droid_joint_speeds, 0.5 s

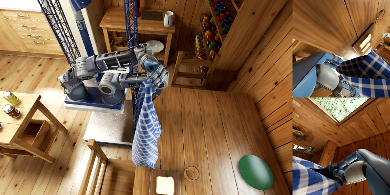R joints -56 43 56 39 -138 67 11, 557 435 753, 97 -26 0, 22 83 51, 0, tips 14 33 103, 18 41 105, 3 37 105, -11 38 102. L joints 86 65 3 143 107 82 -29, 444 392 128, 90 10 42, -42 -5 91, 72, tips 12 3 104, 17 -81 105, 4 -82 105, -10 -82 102. Torso joints 527. Camera 866 434 1116, -59 -3 -81, -9 100 2

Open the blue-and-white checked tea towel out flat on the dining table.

[0.00, 0.00, 0.00, 0.00, 0.00, 0.00, 0.00, 1.00, 0.000, 0.000, 0.000, 0.000, 0.000, 0.000, 0.000, 0.000, 0.000, 0.000, 0.000, 0.000, 0.00, 0.00, 0.00, 0.00, 0.00, 0.00, 0.00, 0.11, 0.000, 0.000, 0.000, 0.000, 0.000, 0.000, 0.000, 0.000, 0.000, 0.000, 0.000, 0.000, 0.000]
